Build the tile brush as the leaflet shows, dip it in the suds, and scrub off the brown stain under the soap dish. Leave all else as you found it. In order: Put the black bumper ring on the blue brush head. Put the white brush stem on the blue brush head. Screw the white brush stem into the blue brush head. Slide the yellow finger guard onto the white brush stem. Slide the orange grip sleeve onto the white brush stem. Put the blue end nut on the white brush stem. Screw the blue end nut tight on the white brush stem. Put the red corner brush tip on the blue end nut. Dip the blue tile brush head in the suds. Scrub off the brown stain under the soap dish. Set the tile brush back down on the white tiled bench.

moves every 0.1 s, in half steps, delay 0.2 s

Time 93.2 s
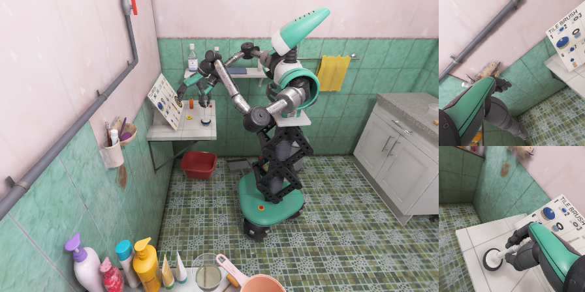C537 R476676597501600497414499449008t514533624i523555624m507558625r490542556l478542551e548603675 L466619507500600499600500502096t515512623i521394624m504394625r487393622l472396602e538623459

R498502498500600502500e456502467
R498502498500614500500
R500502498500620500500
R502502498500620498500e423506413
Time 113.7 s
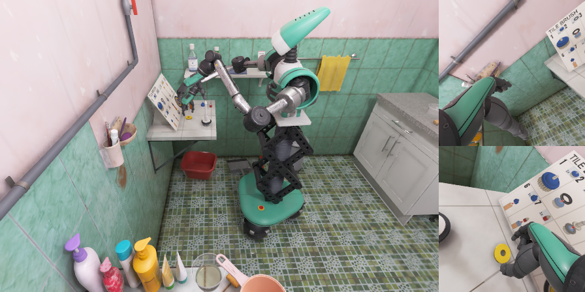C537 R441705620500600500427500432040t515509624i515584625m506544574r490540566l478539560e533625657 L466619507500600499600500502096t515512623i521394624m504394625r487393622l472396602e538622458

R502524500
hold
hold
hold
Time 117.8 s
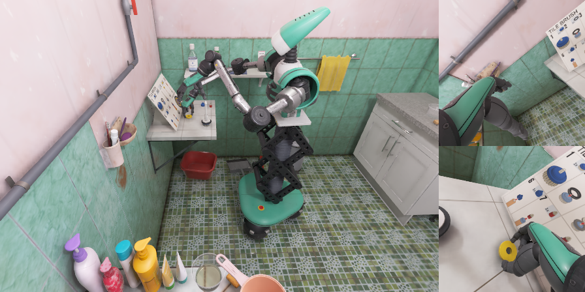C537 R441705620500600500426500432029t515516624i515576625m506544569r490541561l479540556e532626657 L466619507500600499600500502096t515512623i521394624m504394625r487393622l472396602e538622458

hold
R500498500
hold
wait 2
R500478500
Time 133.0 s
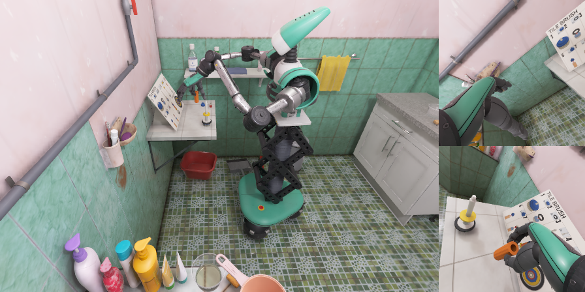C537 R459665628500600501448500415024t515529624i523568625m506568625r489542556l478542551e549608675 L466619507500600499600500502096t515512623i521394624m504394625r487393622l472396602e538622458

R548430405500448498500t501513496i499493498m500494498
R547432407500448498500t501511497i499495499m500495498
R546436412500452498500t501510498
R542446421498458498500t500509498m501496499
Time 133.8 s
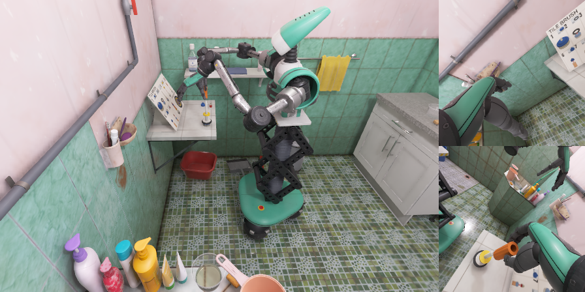C537 R476645597501600500503500400025t515528624i523568625m506568625r489542556l478542551e540603668 L466619506500600499600500502096t515512623i521394624m504394625r487393622l472396602e538622458

Rt501507498m500496499
hold
R500500500m500497499
Rt501509498m500496498r500501500
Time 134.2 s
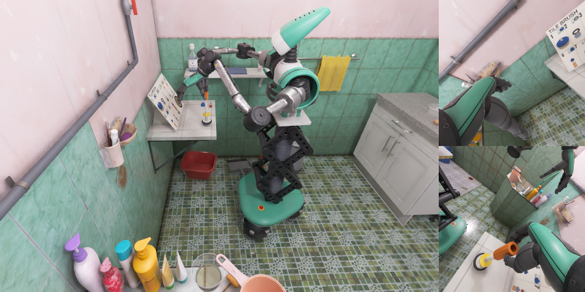C537 R476645596501600500504500400025t515528624i524568625m506568625r489542556l478542551e540603668 L466619507500600499600500502096t515512623i521394624m504394625r487393622l472396602e538622458

Rt501511497i499495499m500495498
Rt501512497i499494499
Rt501514496i499493498m500494498
R501506504498498502500t501509498i499495499m500496499
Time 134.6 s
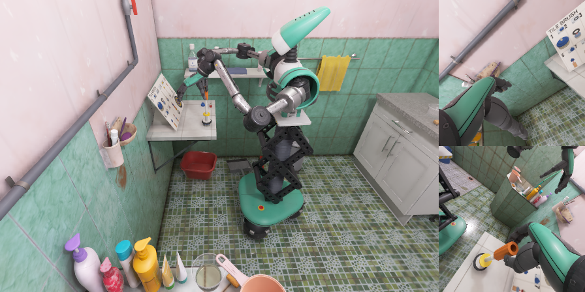C537 R476645596501600500504500400025t515528624i524568625m506568625r490543556l478542551e540603668 L466619507500600499600500502096t515512623i521394624m504394625r487393622l472396602e538622458

R504516507495498505500
R504526509493500506500
R503530505t501508498
R501532504e505506505
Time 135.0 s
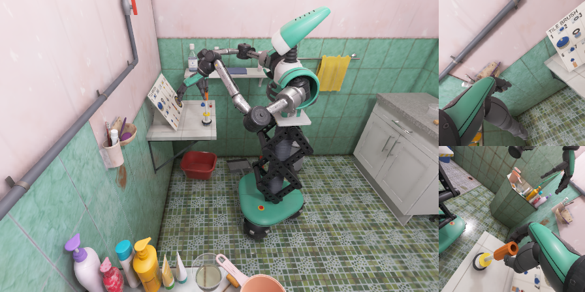C537 R477648597498600497505498400025t515528624i524568625m506568625r490543556l478542551e542605670 L466619507500600499600500502096t515512623i521394624m504394625r487393622l472396602e538622458

R500538500e500502500
R500548500e500510500
R502560500
R502570502
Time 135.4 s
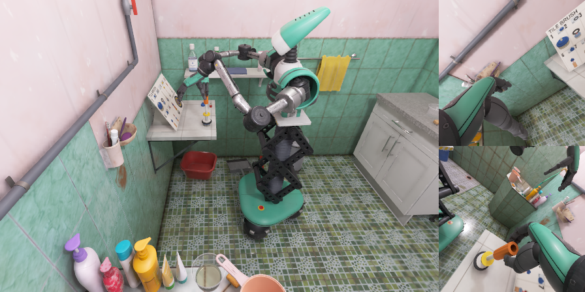C537 R477656597498600497505497400025t515528624i524568625m506568625r490543556l478542551e542606670 L466619507500600499600500502096t515512623i521394624m504394625r487393622l472396602e538622458

R500572500
R500562500
R500544500
R500526500
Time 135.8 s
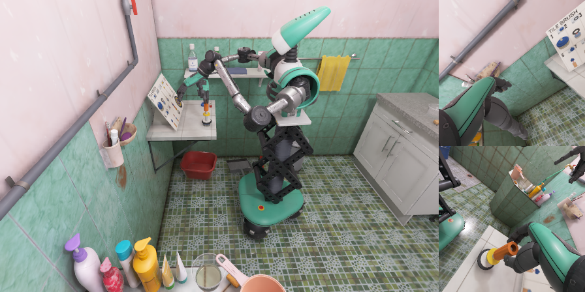C537 R477671597498600497505497400025t515528624i524568625m506568625r490543556l478542551e542612670 L466619507500600499600500502096t515512623i521394624m504394625r487393622l472396602e538622458

hold
hold
Rt501510498m500495499
Rt501512497i499494498m500494498
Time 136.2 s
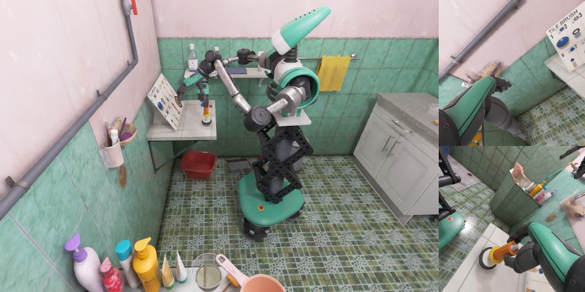C537 R477673597498600496505496400025t515528624i524568625m506567625r490543556l478542551e542613669 L466619507500600499600500502096t515512623i521394624m504394625r487393622l472396602e538622458

Rt501513497i499493498
hold
Rt501509498i499495499m500496499
Rt500503500i500498500m500499500
Rt500499500i500501500m500501500
Rt500499500i500501500m500501500
Rt500498500i500502500m500502500
Rt500498500i500503500m500503500
Rt500494500i500506500m500506500r500499501l500499501
Rt500490500i500509500m500509500r500500503l500500503
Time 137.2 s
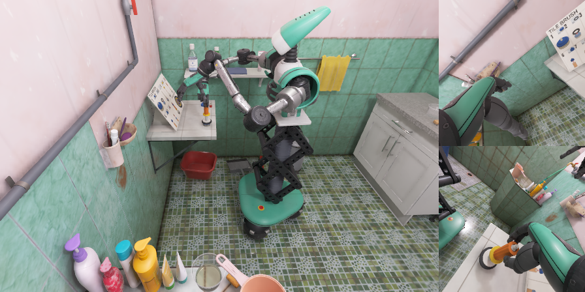C537 R477673597498600496505497400030t515525624i524570625m506570625r490543556l478542551e542613669 L466619507500600499600500502096t515512623i521394624m504394625r487393622l472396602e538622458

Rt500491500r500498506l501498505
Rt500494500r500499503l501499503
Rt500497500r501497504l501498504
Rr500499505
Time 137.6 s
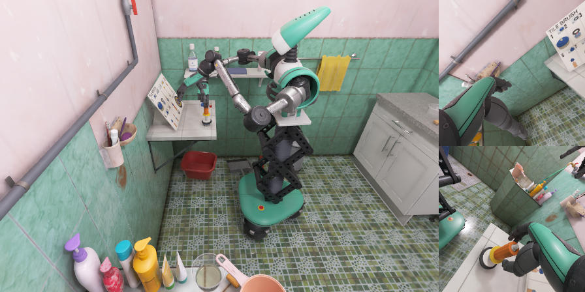C537 R477673597498600496505497400048t515516624i524579625m506579625r490541561l478540555e542613669 L466619507500600499600500502096t515512623i521394624m504394625r487393622l472396602e538622458

R500494500l501499503
R500466500r500500502l500500502
R499438506500502500500r500500501e503474505
R495432534502514500500
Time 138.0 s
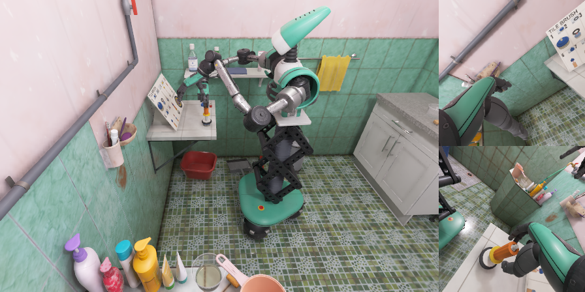C537 R477669597498600496505497400049t515515624i524579625m506579625r490540566l479539559e542612670 L466619507500600499600500502096t515512623i521394624m504394625r487393622l472396602e538622458

R491450568502530500500
R487488595500542500500
R486526610500548498500
R485546614502552498500
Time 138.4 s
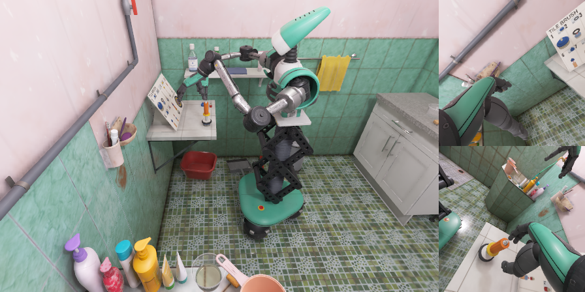C537 R475661609497600498487497401049t515515624i524579625m506579625r490540566l478539559e549608675 L466619506500600500600500502096t515512623i521394624m504394625r487393622l472396602e538622458

R482548613502552498500e547504526
R482548613502552500500
R482544613502552500500
R484546612502552500500
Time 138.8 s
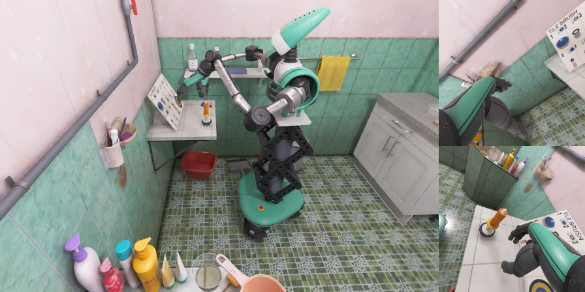C537 R470672634498600499448498414049t515515624i524579625m506579625r490540566l478539559e559610681 L466619507500600499600500502096t515512623i521394624m504394625r487393622l472396602e538622458

R482546613502550500500
R483548615502550500500
R484548610502552498500
R486556600502550500500
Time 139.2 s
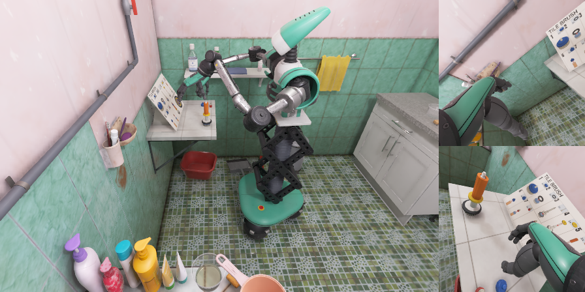C537 R467681654499600500425499434049t515515624i524579625m506579625r490540566l478539559e565612683 L466619507500600499600500502096t515512623i521394624m504394625r487393622l472396602e538622458

R488564581502544500500e495504497
R493566549500530500500
R494556520
R498538502
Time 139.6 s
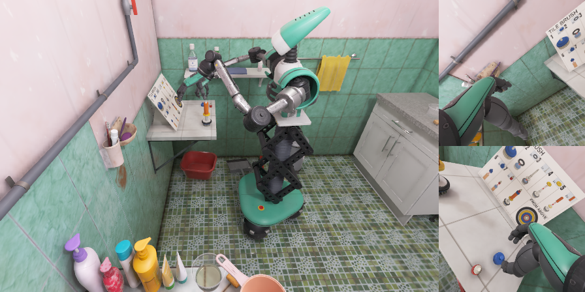C537 R464694672501600499408500461049t515515624i524579625m506579625r490540566l478539559e564614683 L466619507500600499600500502096t515512623i521394624m504394625r487393622l472396602e538622458

R500514498502500502500
hold
hold
hold
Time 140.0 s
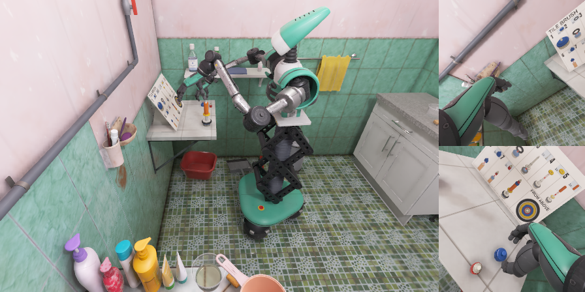C537 R464698672500600500408500462049t515515624i524579625m506579625r490540566l478539559e562615682 L466619507500600499600500502096t515512623i521394624m504394625r487393622l472396602e538622458

hold
R500518502
R501536504
R501548504
R498542500
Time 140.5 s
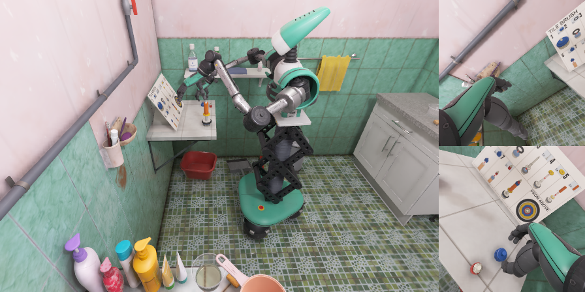C537 R464701672500600500408500461049t515515624i524579625m506579625r490540566l478539559e561616682 L466619507500600499600500502096t515512623i521394624m504394625r487393622l472396602e538622458

R500534500
R500524500
R502514500
hold
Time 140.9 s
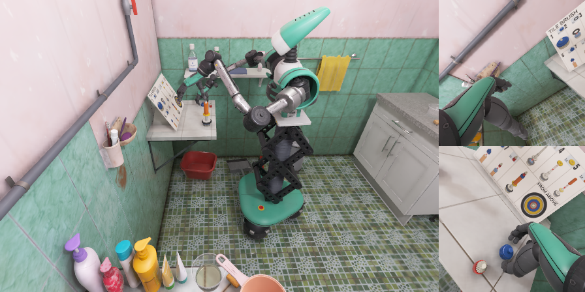C537 R464708672500600500408500461049t515515624i524579625m506579625r490540566l478539559e559620680 L466619507500600499600500502096t515512623i521394624m504394625r487393622l472396602e538622458

hold
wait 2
Rt500506500i500495500m500495500
Rt500511500i500489500m500489500
Rt501506500i500497500m500498500
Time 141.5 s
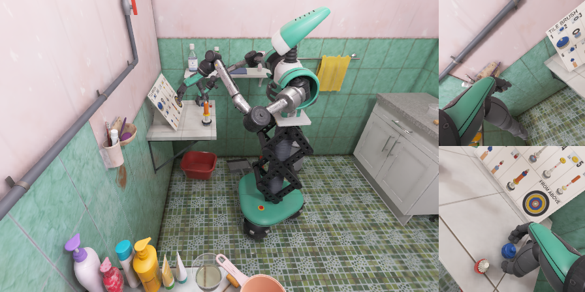C537 R464709672500600500408500461049t515515624i524579625m506579625r490540566l478539559e559620680 L466619507500600499600500502096t515512623i521394624m504394625r487393622l472396602e538622458

Rt502519496i499491499m500492498r500501498l501500498
Rt500501500i500497500m500497500r500501500l501500500
Rt500497500i500501500r500500501
Rt500509498i499494499m500496499r500499500
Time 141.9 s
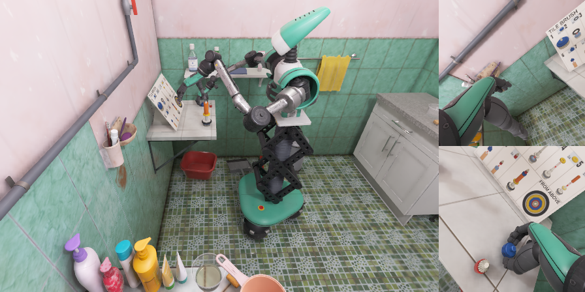C537 R464709672500600500408500461030t516526624i524571625m506571625r490541565l479539558e559620680 L466619507500600499600500502096t515512623i521394624m504394625r487393622l472396602e538622458

Rt503530490i498487497m500490496r500500497l500500498
Rt503533488i498484496m500488495
Rt502526491i499487496m500490496r500500497l501500497
Ri498485496m500488496r500500497l501501497
